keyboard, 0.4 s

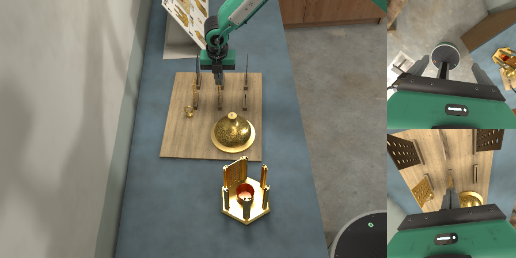R -3 897 864, 0 100 0, 99 0 -11, 2. L 302 626 90, 0 100 0, -65 0 76, 110. Base. Camera 1026, -8 80 59, 99 10 0

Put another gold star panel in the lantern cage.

R> d1 r69 s16 q6 x2
